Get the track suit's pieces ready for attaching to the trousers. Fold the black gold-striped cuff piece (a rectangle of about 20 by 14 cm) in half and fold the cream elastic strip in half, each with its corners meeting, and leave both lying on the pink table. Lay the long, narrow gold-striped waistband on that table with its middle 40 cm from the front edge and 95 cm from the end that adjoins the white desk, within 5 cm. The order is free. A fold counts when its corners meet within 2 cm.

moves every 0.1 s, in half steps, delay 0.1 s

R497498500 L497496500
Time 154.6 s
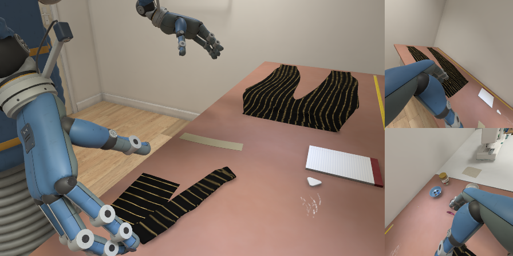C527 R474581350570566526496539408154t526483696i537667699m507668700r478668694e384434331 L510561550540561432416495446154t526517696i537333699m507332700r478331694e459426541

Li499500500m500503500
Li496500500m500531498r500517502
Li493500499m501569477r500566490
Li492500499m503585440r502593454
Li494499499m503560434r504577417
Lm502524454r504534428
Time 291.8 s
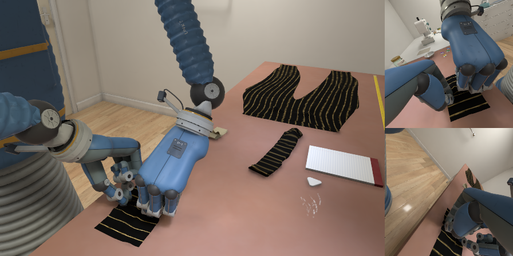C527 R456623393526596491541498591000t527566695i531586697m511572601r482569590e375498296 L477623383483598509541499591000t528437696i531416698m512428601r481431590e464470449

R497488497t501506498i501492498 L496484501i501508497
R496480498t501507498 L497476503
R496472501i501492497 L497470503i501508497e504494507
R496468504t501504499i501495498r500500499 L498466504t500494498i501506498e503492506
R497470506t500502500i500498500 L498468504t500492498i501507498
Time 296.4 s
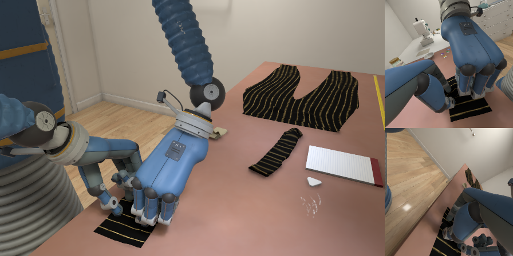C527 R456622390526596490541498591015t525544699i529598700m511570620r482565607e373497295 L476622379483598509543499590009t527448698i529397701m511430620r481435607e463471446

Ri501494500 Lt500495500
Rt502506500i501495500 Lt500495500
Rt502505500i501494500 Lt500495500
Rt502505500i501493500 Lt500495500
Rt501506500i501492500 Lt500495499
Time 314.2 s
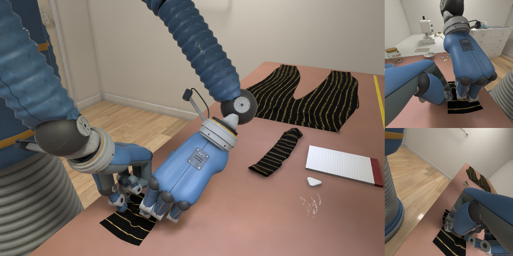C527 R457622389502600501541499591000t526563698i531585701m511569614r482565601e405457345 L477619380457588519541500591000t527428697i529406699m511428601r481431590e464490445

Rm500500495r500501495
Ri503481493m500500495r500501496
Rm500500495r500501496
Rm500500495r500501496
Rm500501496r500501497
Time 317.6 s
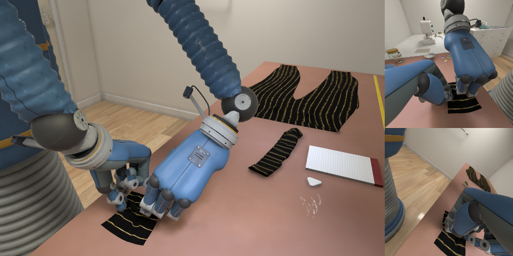C527 R457619388502600500541499591000t522561698i531579699m511572601r482568590e405454345 L477617380458588519541500591000t527428697i529406699m511428601r481431590e464488445

R497470503 L499488501
R499478501
hold
hold
L499496501
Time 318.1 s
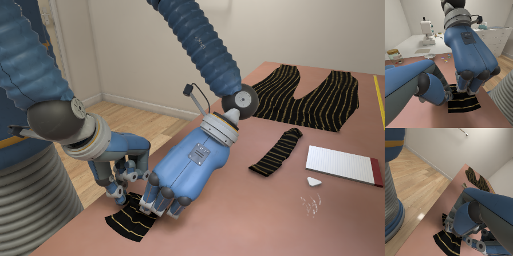C527 R456615388502600500541499591000t522562698i531580699m511572601r482568590e403450347 L478616380457588519541500591000t527428697i529406699m511428601r481431590e464487444

hold
hold
hold
hold
hold
hold
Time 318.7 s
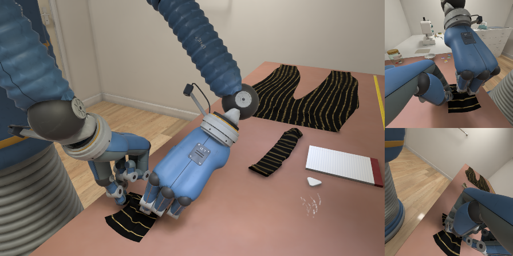C527 R456615388502600500541499591000t522562698i531580699m511572601r482568590e403450347 L478616380457588519541500591000t527428697i529406699m511428601r481431590e464487444

hold
R496492501496500496500 L496490501496500496500
R493488501492500491500e487498471 L493484498492500491500
R492484500488500484500e475496447 L492478497488500487500e505462512
R490482501487500483500e466502425 L490474495485500484500
R492482500487500480500e456518399 L490476495484500482500
R484480501485500484500e453526396 L492474494482500484500
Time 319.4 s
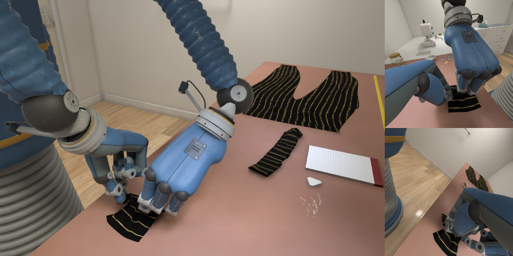C527 R456614388508600494541502591000t522562698i531580699m511572601r482569590e400448341 L477614379462591515541502591000t527428697i529406699m511428601r481431590e464480446

R477470499476498492500e472490461 L492466491474498486500
R473458495469498502500 L488454487463498493500
R478448491460498510500e501438554 L488444487456498500500
R479444492454498515500e496456534 L488440487452498507500
R479446492453498519500e492486500 L491442487451498512500
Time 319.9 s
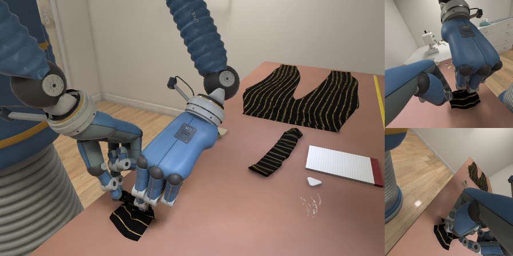C527 R455607384512597480542514590000t522562698i531580699m511572601r482568590e395442337 L476608376470595499541514590000t527428697i529406699m511428601r481431590e467468454

R484448485455498520500e497494503 L489448483454498518500
R485458487464500517500e504498510 L491458484461500517500
R490466490473500512500 L492468488470500514500
R493478495483500508500 L495478494t501489496
hold
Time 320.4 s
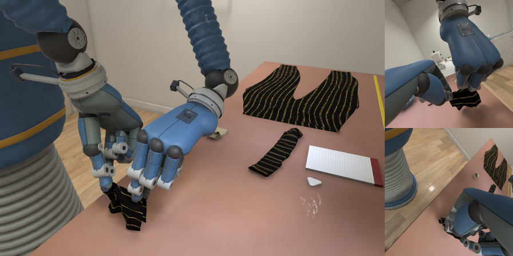C527 R452599381502589454538542583000t522562698i531579699m511572601r482569590e394436342 L474599371463589473539541583000t527428697i529406699m511428601r481431590e476471468

hold
hold
L497498500500500503500
L497498500
hold
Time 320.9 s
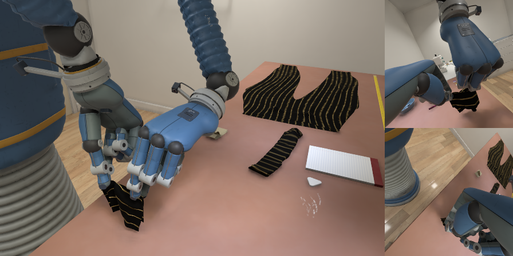C527 R452597380500587451537546581000t522562698i531579699m511572601r482569590e394436344 L474598371461587469537545581000t527428697i529406699m511428601r481431590e477473470

L497498500500500500500
hold
hold
hold
hold
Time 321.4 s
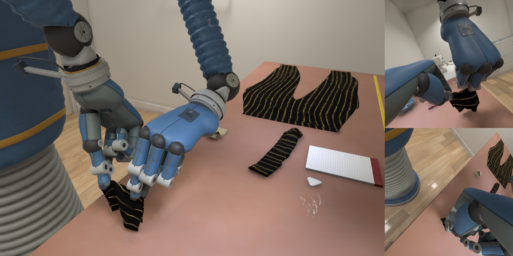C527 R452597380500587451537546581000t522562698i531579699m511572601r482569590e394436344 L474598371461587469537546581000t527428697i529406699m511428601r481431590e477473470

L499498499
hold
hold
hold
hold
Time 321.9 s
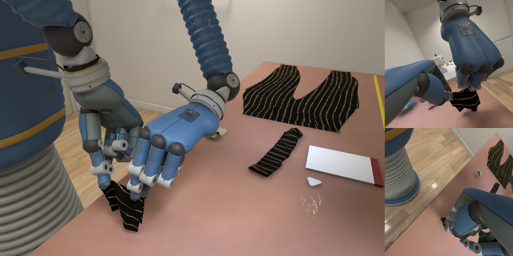C527 R452597380500587451537546581000t522562698i531579699m511572601r482569590e394436344 L474598371461587469537546581000t527428697i529406699m511428601r481431590e477474469

hold
hold
hold
hold
hold
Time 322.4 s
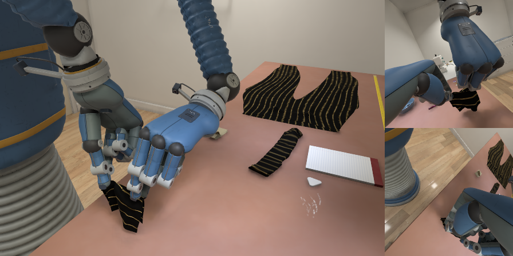C527 R452597380500587451537546581000t522562698i531579699m511572601r482569590e394436344 L474598371461587469537546581000t527428697i529406699m511428601r481431590e477474469

hold
hold
hold
hold
hold
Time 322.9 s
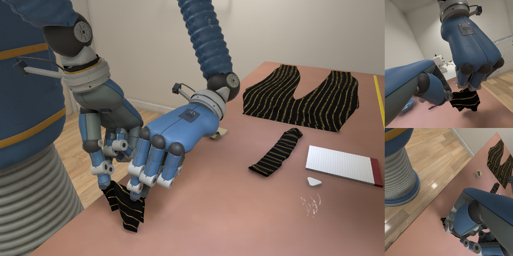C527 R452597380500587451537546581000t522562698i531579699m511572601r482569590e394436344 L474598371461587469537546581000t527428697i529406699m511428601r481431590e477474469

hold
hold
hold
hold
hold
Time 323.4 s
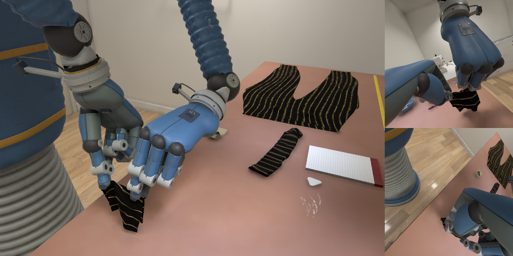C527 R452597380500587451537546581000t522562698i531579699m511572601r482569590e394436344 L474598371461587469537546581000t527428697i529406699m511428601r481431590e477474469

hold
hold
hold
hold
hold
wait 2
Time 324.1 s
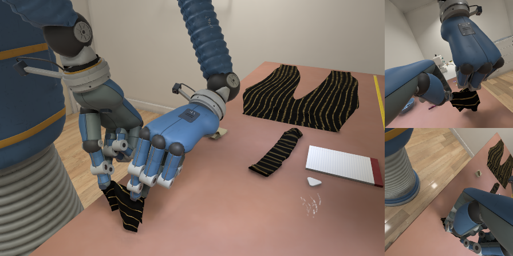C527 R452597380500587451537546581000t522562698i531579699m511572601r482569590e394436344 L474598371461587469537546581000t527428697i529406699m511428601r481431590e477474469

hold
hold
hold
hold
hold
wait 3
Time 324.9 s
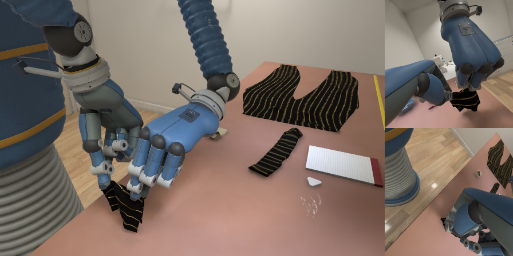C527 R452597380500587451537546581000t522562698i531579699m511572601r482569590e394436344 L474598371461587469537546581000t527428697i529406699m511428601r481431590e477474469

hold
hold
hold
hold
hold
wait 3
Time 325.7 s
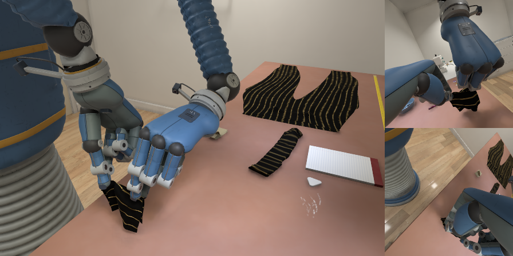C527 R452597380500587451537546581000t522562698i531579699m511572601r482569590e394436344 L474598371461587469537546581000t527428697i529406699m511428601r481431590e477474469

hold
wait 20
R498496504506500497500 L498494504506500497500
R501494510512500495500 L501494510512500495500
R505492517520500489500 L505490517522500488500
R506490524529500487500 L506488524532500484500
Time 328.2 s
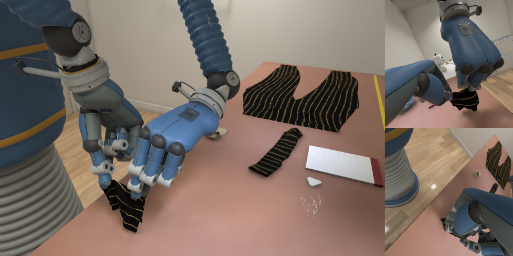C527 R452597381501588452537544582000t522562698i531579699m511572601r482569590e393436342 L474598371461587471537544582000t527428697i529406699m511428601r481431590e476472469

R509488527536500483500 L512486530539500480500
R509488530540500482500 L511486533543500479500e442432431
R509490530543500479500 L514488533548500478500e434440422
R509492533545500480500 L514490533548500478500
R510494537546500479500 L514494536548500478500
